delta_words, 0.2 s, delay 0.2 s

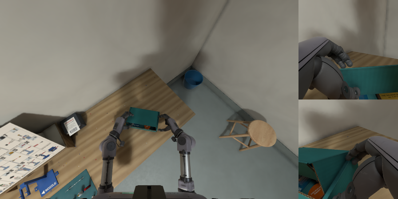R 79 775 117, -74 66 11, 7 -8 99, 77, tips 15 1 125, 25 92 125, 5 93 125, -11 40 66, -27 38 60. L -122 740 137, 59 70 39, 8 43 -90, 48, tips 15 -16 124, 23 -76 125, 5 -83 125, -12 -42 57, -28 -40 52. Base. Head 0 69. Camera 851, 0 93 36, 100 0 0

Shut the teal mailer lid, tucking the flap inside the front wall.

R down 7 near 3 tipnear 2 close 2t499501499i499495501m500500500r500500500l500500500 L right 1 down 4 away 2 tipnear 4 cw 1 tipright 2 open 1t501499500i500499500m500498500r500501500l500501500 B500500500 E500500
